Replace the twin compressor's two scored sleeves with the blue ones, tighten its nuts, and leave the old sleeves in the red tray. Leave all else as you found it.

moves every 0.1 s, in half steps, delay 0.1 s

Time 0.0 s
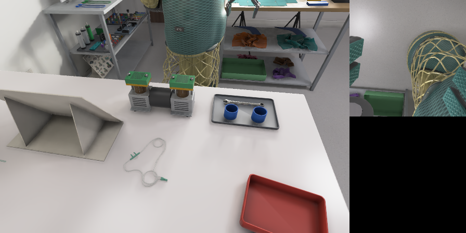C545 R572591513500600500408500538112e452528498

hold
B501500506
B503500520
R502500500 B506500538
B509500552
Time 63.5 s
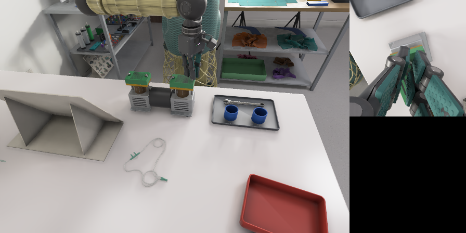C545 R504602409500600500423500437008e405554476

R462488444500580500500
R459500439500590500500
R460512443500592500500
R464524448498594500500
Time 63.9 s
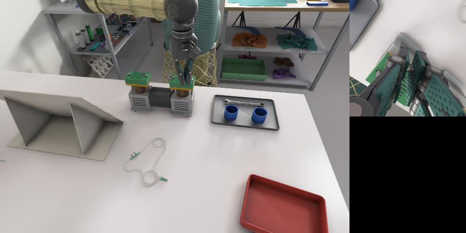C545 R496602396500600501400500497008e406553476

R471542455498594502500
R476556462498594500500
R477564466498592500500
R477566468500592500500
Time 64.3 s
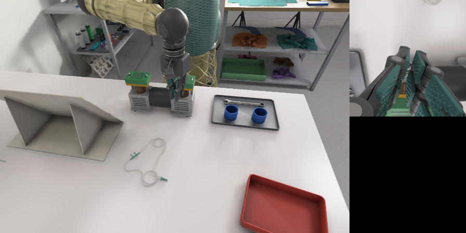C545 R489613387500600500422500563008e407555475

R481568469500594500500
R482568471498594500500
R485570477498594500500
R488574486498592500500
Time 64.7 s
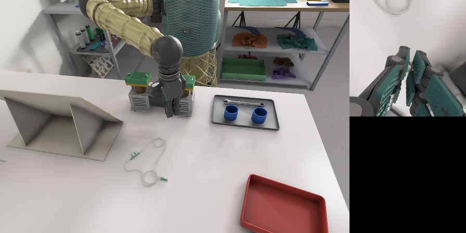C545 R486629381500600501483499599008e408560473

R493578491498578500500
R497574493500558500500
R498554498500532500500
R500534500
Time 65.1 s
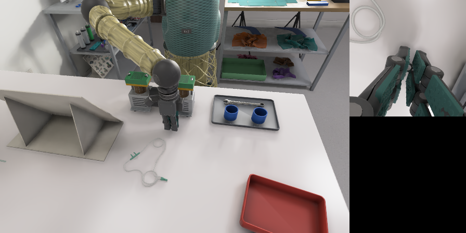C545 R484644379500600501527499596008e409565471

R500516502498502500500
R500510500
hold
hold
hold
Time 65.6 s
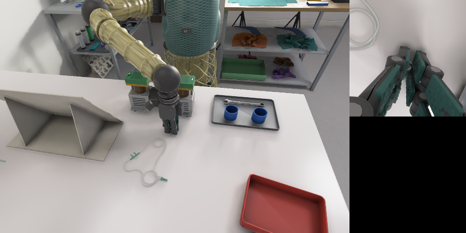C545 R484647379500600500528500596008e409566471

R502502500500500500514
hold
R500500500
hold
R502500502
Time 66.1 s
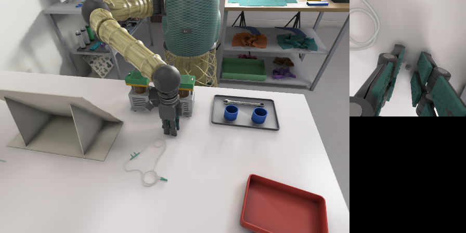C545 R484646379500600500529500596022e409566471

R502490502
R502474500500502500518
R500446502500520500500
R501426506500542500500
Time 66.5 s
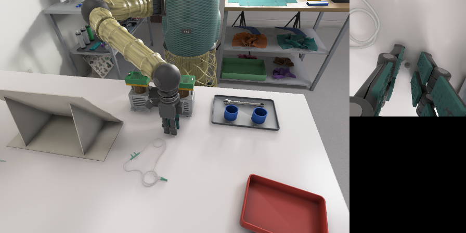C545 R484643379500600500531500595036e409563472

R500416510500566500500
R502416514500582498500
R503420523500590498500
R501424531502590500500
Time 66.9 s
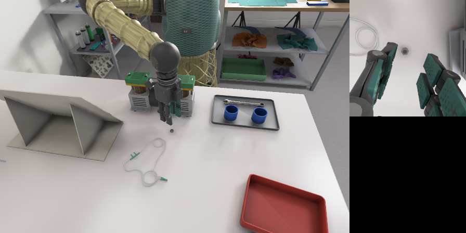C545 R485625382501600500575500567040e408550476

R503422535502592500500e494442527
R504424537500592500500
R504430541500592500500
R505440547500590498500
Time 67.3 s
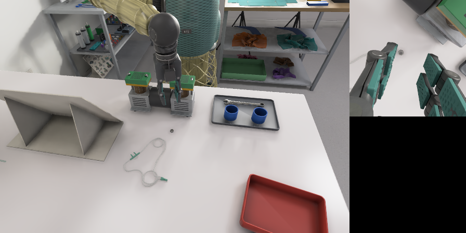C545 R485608390500600499600500502040e407536483

R505460557502590498500
R506478568502590500500
R507490574502588500500
R505494572500578498500
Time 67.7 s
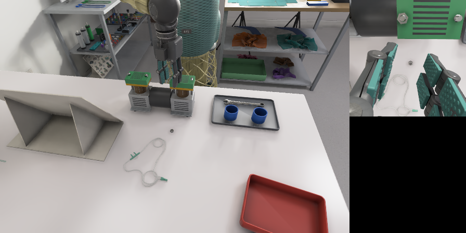C545 R486601403500600500579500439040e404523492

R504498553500558498500
R503498533502536500500
R502500514502518500500
hold
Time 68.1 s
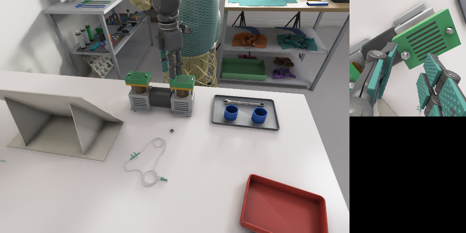C545 R487600414500600499550500413040e403517497

hold
hold
R504518503500502500481
R505534505500504500500
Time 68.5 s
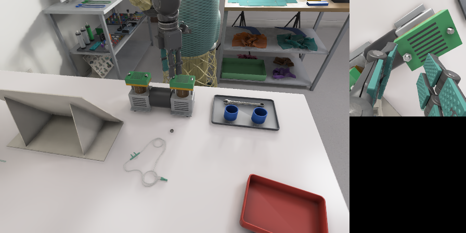C545 R487600414500600500549499413040e403518497

R504532503
R502520500
R500512502
R500508502
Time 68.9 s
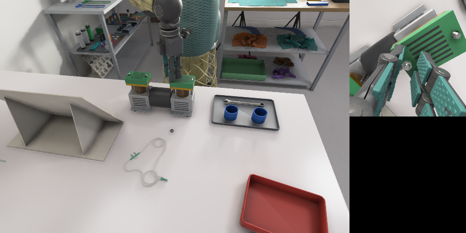C545 R488607414500600500548500412021e403519496

R500504500
hold
R502502500500500500479
hold
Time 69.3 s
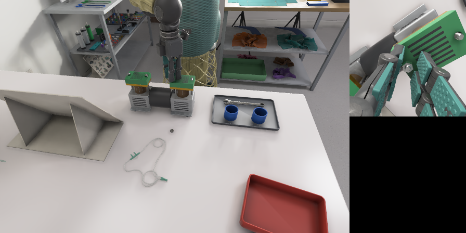C545 R487607414500600500548500412019e403519496

hold
hold
R502500500500478500500
R502500500500436500500
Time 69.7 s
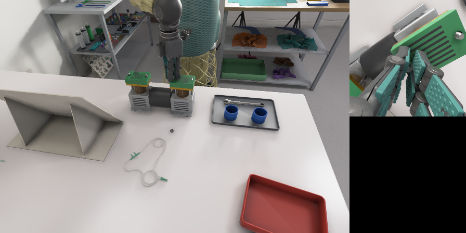C545 R487607414500600500553500415008e403520495

R502500500500408500500
R502500500500398500500
R502500500500396500500
R502500500500396500500
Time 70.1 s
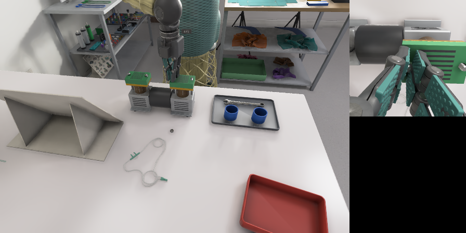C545 R487607414500600500596500473008e398528492

R502500500500398500500
R502500500500396500500
R502500500500398500500
R502500500500398500500e484540487
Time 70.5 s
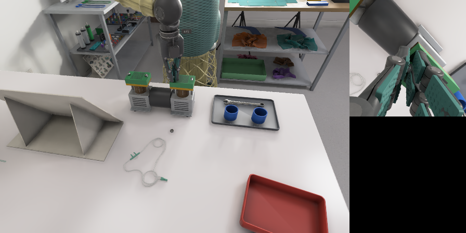C545 R487607414500600500588500547008e394535490

R502502500500398500500
R502502500500398500500
R504502501500396500500
R504502501500396500500
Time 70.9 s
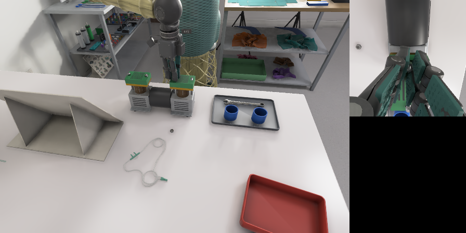C545 R487607414500600500530500596008e392543488

R504502503500398500500
R502502502500398500500
R504502503502396500500e494534489
R504502501502398500500
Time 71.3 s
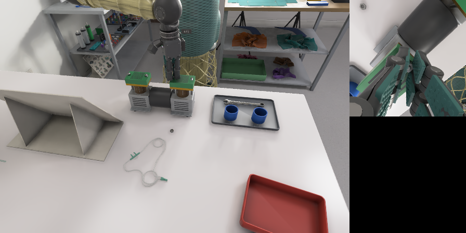C545 R487607414500600500454500589008e390549486

R504502503500398500500
R504502503500396500500
R504502503500398500500
R504502503500398500500
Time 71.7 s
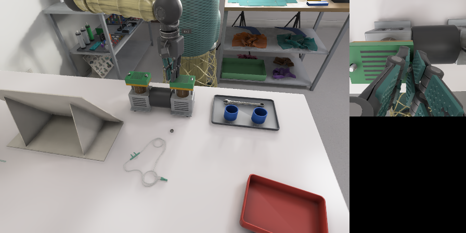C545 R487607414500600500405500532008e389554484

R504502503500396500500e497528491
R504502503500396500500
R504502503500398500500
R504502503500396502500
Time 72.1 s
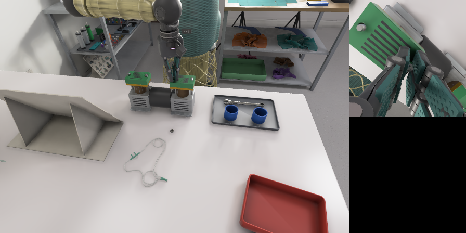C545 R487607414500600500410500457008e388559483

R504502503500418502500
R504502503502460500500
hold
hold
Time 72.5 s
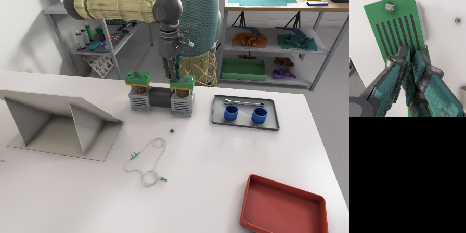C545 R487607414500600500431500427008e389560483

R504502503500500500512
hold
hold
hold
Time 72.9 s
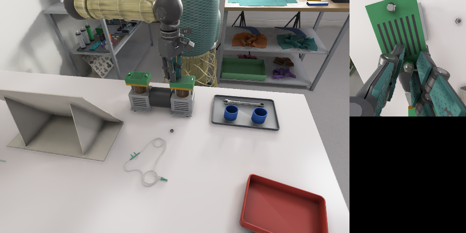C545 R487607414500600500431500427020e389560483

R500502500500506500500e500508498
R500502500500542500500
R500502498500580500500
R502502498500598500500
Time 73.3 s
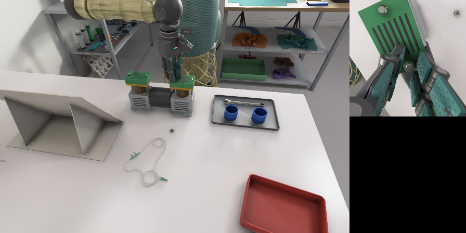C545 R487607414500600500412500452020e389559483

R502502500500602500500
R500502500500600500500
R500502498498600500500e499484506
R500502498498602500500
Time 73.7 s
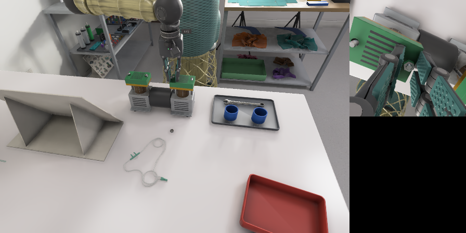C545 R488607414500600500403500526020e389555484

R498502500500602500500
R500502500500600500500
R502502500500600498500
R502502498500602500500
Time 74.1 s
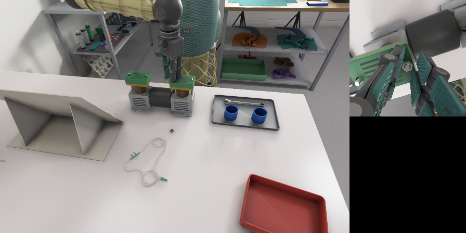C545 R487607415500600500449500586020e390549486

R500502498500604500500e507478505
R502500500498606500500
R498500500498606500500
R500500500500604500500
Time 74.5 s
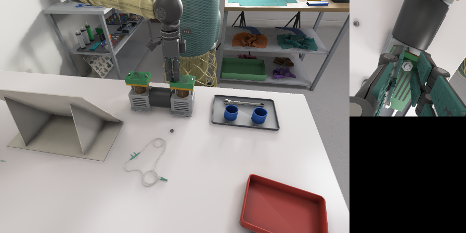C545 R487607415500600500526500597020e392543487

R502500498500606500500
R502500498500606500500
R500500500500606498500e509474509
R500500500498606500500
